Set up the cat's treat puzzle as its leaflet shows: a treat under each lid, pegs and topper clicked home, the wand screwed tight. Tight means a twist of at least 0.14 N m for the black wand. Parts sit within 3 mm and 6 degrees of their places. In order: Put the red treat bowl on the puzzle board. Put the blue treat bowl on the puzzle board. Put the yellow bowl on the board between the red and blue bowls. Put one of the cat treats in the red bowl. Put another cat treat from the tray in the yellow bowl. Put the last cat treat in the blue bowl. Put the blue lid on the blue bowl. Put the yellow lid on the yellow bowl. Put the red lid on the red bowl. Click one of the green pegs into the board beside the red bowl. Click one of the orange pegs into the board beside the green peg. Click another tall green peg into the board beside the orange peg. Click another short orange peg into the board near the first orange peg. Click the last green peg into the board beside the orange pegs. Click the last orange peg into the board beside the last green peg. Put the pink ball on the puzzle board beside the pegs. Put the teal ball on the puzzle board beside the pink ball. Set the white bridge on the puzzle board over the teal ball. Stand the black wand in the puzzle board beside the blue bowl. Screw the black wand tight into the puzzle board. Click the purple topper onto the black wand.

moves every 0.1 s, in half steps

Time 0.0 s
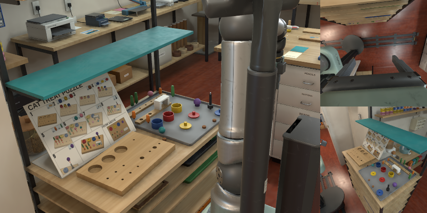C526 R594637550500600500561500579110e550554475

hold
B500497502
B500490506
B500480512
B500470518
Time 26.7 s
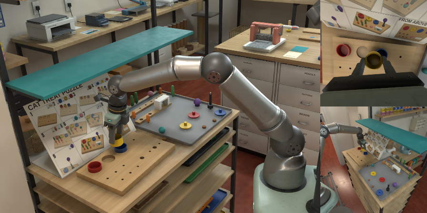C526 R450682556485599507538500592050e542600524

R460538452
R471544475500500502500
R482538491
hold
R500502500
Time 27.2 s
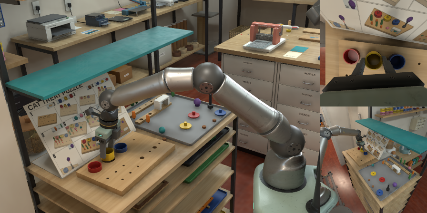C526 R443691549484598506538501592050e536606521

hold
hold
R502504500502500498500
R502508502
R500510500
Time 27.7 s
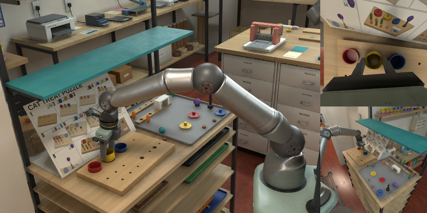C526 R443692549484599507538499592050e536607521

R500512500
R500514500
R500514502
R500512500
R500512500
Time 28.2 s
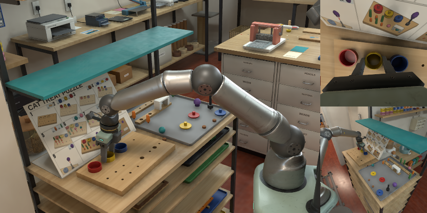C526 R443695549484599507538499592050e535608521

hold
hold
R500502500500500500514
R500502500500500500512
hold
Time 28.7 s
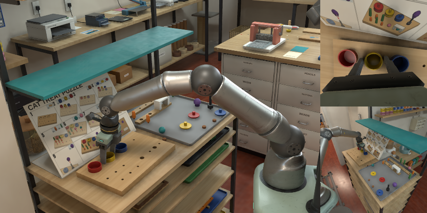C526 R443696549484599507538499592062e534608521

hold
R500498500
R500486500
R506472502
R527466513
R549468528498502498500
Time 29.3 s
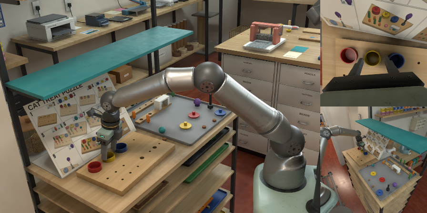C526 R446691550484599507538499592062e537605521

R568472543498504498500
R582478554498506496500
R590482556498506496500
R589488560496506496500
R591492560496506496500
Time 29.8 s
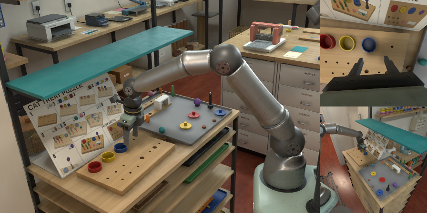C526 R468685565487599505543501590062e552593527

R591496560498508496500
R591498560498508496500e541476514
R591502560498506494500
R591504560498506494500
R591506562498506496500
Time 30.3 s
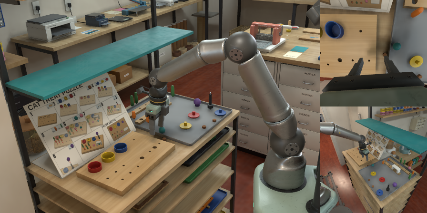C526 R493685581491600504548501587062e564586532

R589510560498506496500
R589512560498506496472
R589514560498508496500
R589516560498508496500
R589516560498506494500
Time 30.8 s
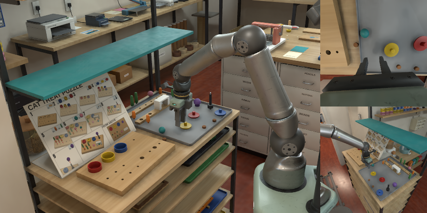C526 R518689598494600503554501584034e572583538

R591516560498506494500
R589518560498506496500
R589518558498506496500
R588518558498506496500
R584516556498506496500
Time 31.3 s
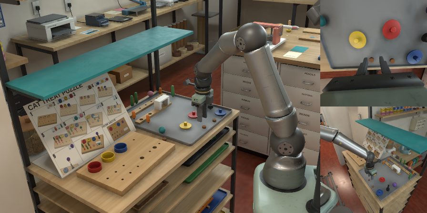C526 R543694615498600500559501581034e574583546

R574514547500506496500
R556512537
R531508521
hold
R500500500
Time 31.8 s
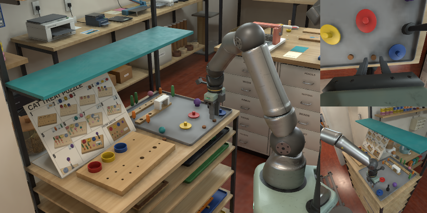C526 R556696623500600500561500579034e574585551

hold
R500502500
R500514500
R502528500
R502526500
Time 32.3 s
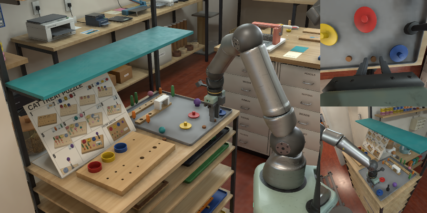C526 R556700623500600500561499579034e573586553

R500516498
hold
hold
R500500500498500500466
hold
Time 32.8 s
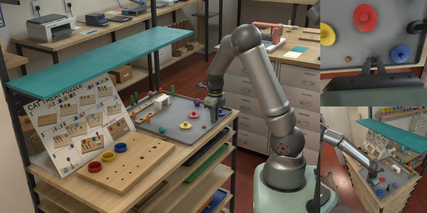C526 R556702623500600500561500579017e572586554

R500500502500500500500
R500500500
R500498500
R500488500
R496478498
R477474483
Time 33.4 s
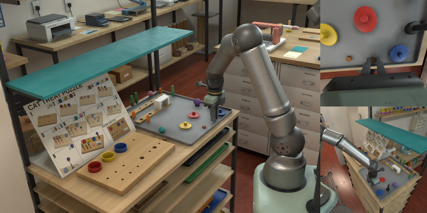C526 R555699623500600500561500579016e573585553

R453476466e500492466
R434476451e496492462
R422476442
R417478440
R415482438
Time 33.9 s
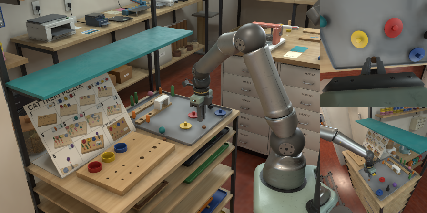C526 R537692609500600500561500579016e573583543

R413482436
R413482438
R413484438
R413486436
R413486436
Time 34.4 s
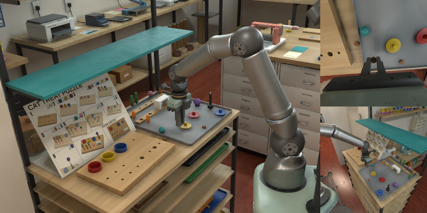C526 R513688592501600500561500579016e568584536

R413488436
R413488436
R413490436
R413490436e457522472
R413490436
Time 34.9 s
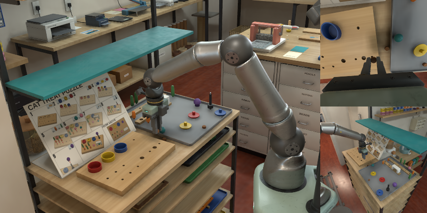C526 R489684574501600500561500579016e558588529

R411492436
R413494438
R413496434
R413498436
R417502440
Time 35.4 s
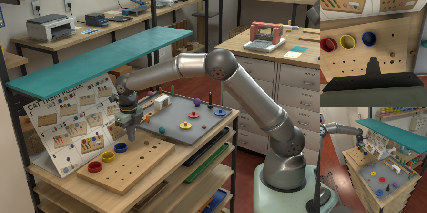C526 R465683556501600500561500579000e545598523

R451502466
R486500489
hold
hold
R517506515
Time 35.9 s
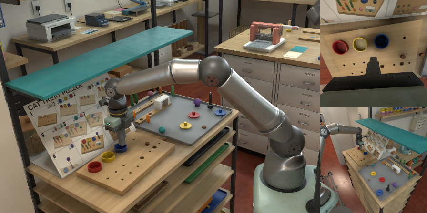C526 R458683552500600500561500579000e541601522

R537510532
R552514544
R558518549
R562522551
R560522551500500500534
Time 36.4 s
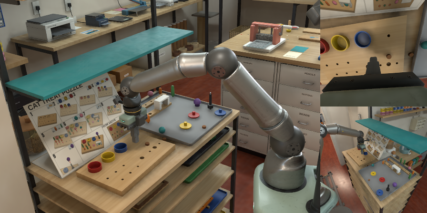C526 R472687563500600500561500579000e548595526

R552522544
R540520536
R521512521
hold
R500500500
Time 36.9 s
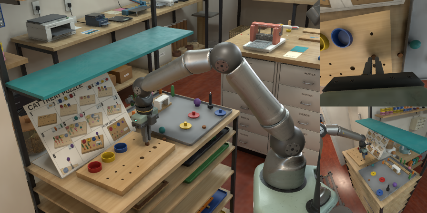C526 R481691571500600500561500579024e551593529

hold
hold
hold
R500514500
R500528500
R500526502
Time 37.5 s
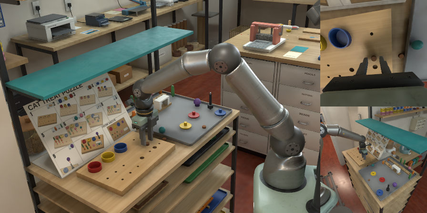C526 R481695571500600500561500579034e550594529

R500514500
R500506500
hold
hold
R500500498500500500466
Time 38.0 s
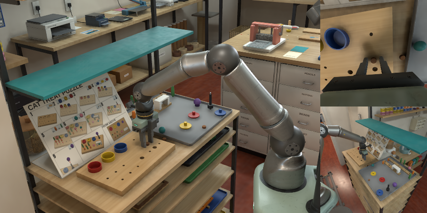C526 R481696571500600500561500579034e549595530

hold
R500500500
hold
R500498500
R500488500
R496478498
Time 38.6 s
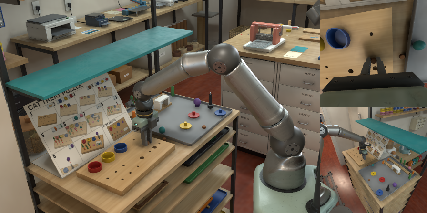C526 R481695571500600500561500579017e549594529

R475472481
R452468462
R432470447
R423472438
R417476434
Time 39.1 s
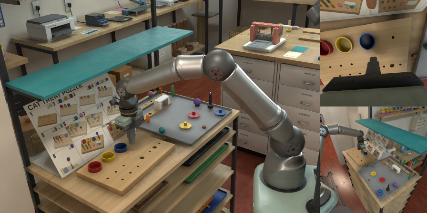C526 R465686558500600500561500579000e545598525

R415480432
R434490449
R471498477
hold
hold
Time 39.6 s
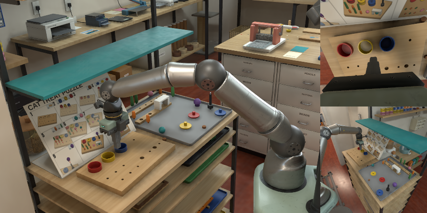C526 R454684549500600500561500579000e538604523

hold
R521502515
R547506530
R568506545
R578508552
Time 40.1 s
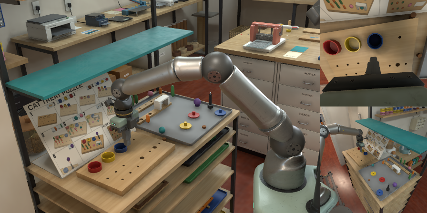C526 R465686557500600500561500579000e543599524

R586506558
R589506560
R589506560
R589506560
R591506560
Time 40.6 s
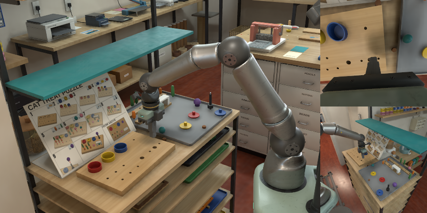C526 R490688573500600500561500579000e557589530

R591506560500500498534
R589506562
R589508560
R589508560
R589508560
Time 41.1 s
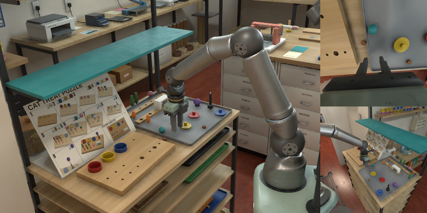C526 R515690590500600500561500579034e569584536

R589512560
R589514558
R586518558
R578520554
R564522543
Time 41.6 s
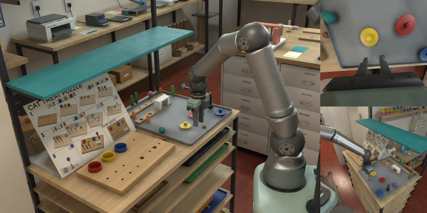C526 R538695605500600500561500579034e575582542

R549520534
R525512519
R508504506
hold
hold
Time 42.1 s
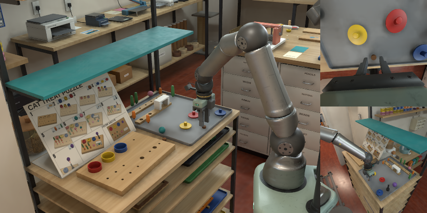C526 R543697609500600500561500579034e575583545

R500514500
R500526500500500502500e482508503
R500524500e484508503
R500514500e492504504
R500508500
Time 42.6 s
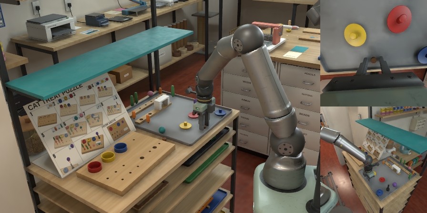C526 R543702609500600500561500579034e572584546

hold
hold
R500498500502500500496
hold
R500500500500500500496
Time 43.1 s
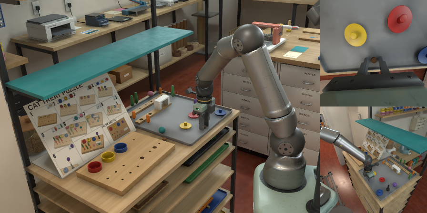C526 R542702609500600501561500579026e572584546

hold
R500500500500500500496
hold
R500500500500500500496
hold
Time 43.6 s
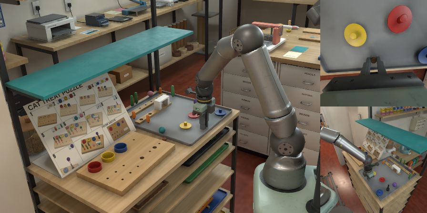C526 R542702609500600500561500579017e572584546

R500500500500500500496
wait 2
R500494500
R500488500500500500496
R500490500
hold
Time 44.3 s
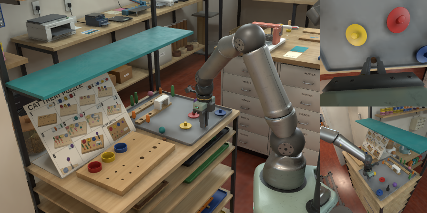C526 R542700609500600500561500579017e573584545

hold
R500488500
R496476498
R475472483
R448474464
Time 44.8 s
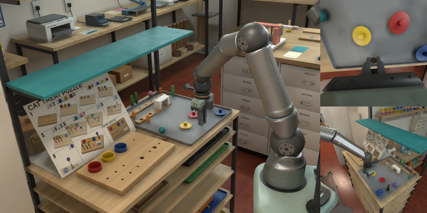C526 R539695606500600500561500579017e575583543

R426476449
R416478444
R413480440
R411482438
R411484440
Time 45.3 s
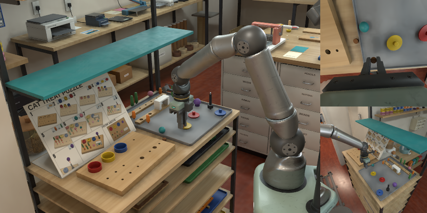C526 R515689590500600501561500579017e571583536

R411486438
R411486438
R411488438
R411488440
R413488440
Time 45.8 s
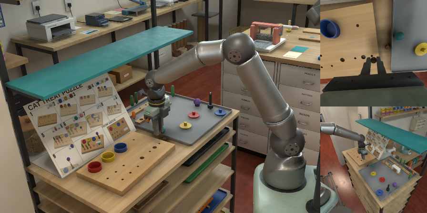C526 R490686573500600501561500579017e561587531

R411488440
R411490440
R411492438
R411492438e445538474
R411494440
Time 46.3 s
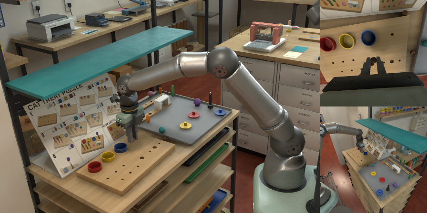C526 R466683556500600500561500579017e548596525

R411498440
R411502440
R411508438
R414516442
R422524446
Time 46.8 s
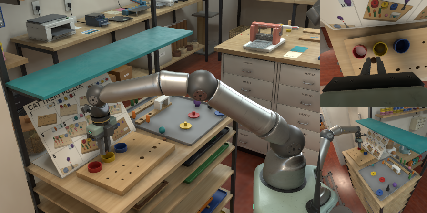C526 R442685540500600501561499579017e531612521

R438532455
R453534466
R475522483
hold
hold
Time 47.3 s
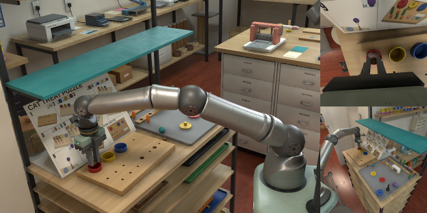C526 R433691534500600500561500579017e523625520

R500500500
hold
R500506500
R500512500
R500522500
R500526500
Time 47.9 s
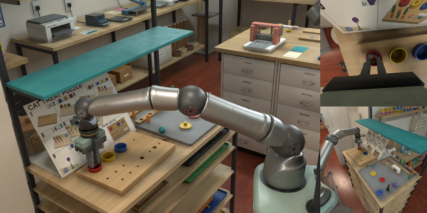C526 R433693533500600500561500579017e522625520

R500526500
R500524500
R500518500
R500510500
R500504500
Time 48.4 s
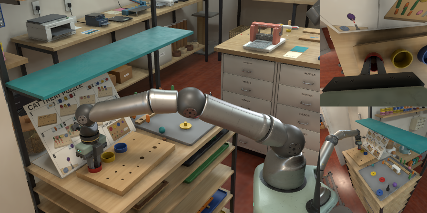C526 R433699533500600500561500579017e522626520

R500502500500500500515
R500500500500500500503
R500498500
R500490500
R500480500
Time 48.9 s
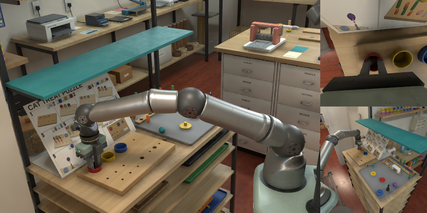C526 R433698533500600500561500579020e522626520

R500484500
hold
hold
R500490500500500500496
R500478500
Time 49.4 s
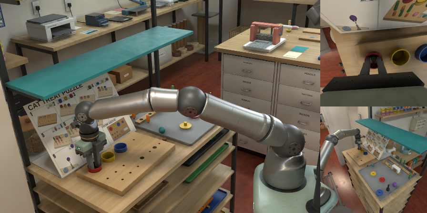C526 R433695533500600500561500579016e522625520

R500466500
R502464502500498500500
R516470511500484500500
R529478521500470500500
R541484532500464500500
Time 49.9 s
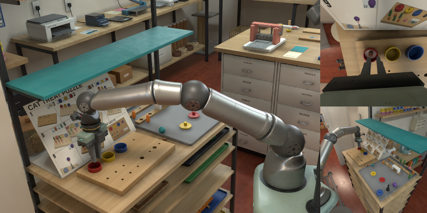C526 R436687536499600500551500586016e526619521

R548488540500464500500
R556492547500464500500
R562494553500462500500
R567498559500462498500e543452518
R569498563500464498500
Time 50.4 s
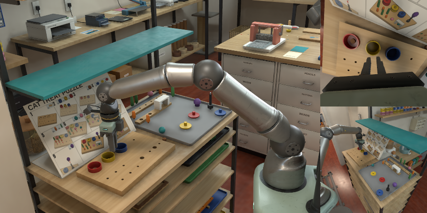C526 R452685550499600500517500598016e537605526

R571500563500464498500
R575502567502464500500
R575504565500462500500
R575506565500462498518
R571508565500464498500
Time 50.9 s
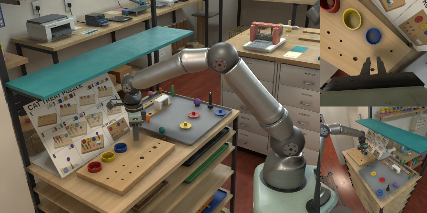C526 R473686568500600500482500598033e550594534

R569508561500464500500
R565510559500462500500
R560512553500462498500
R552516546500464498500
R548520540500464500500
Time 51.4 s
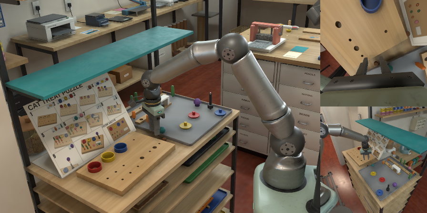C526 R490690583500600500449500586034e559589542

R541524532500464500500
R531528521502464500500
R521532513502462500500
R514528507500466500500
R506518502500480500500
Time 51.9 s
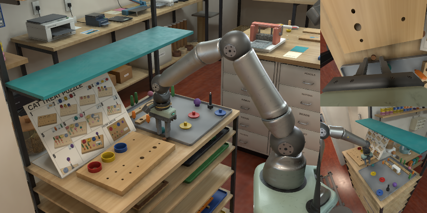C526 R498697588500600500422500563034e561589546

hold
hold
hold
R502514502
R502526502
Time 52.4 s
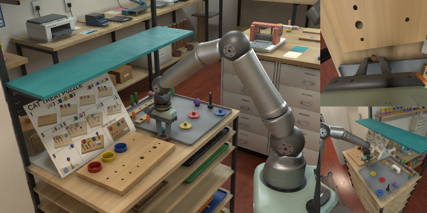C526 R498699589500600500421500561034e561590547

R500526502
R500516500
hold
hold
R500500502500500500496
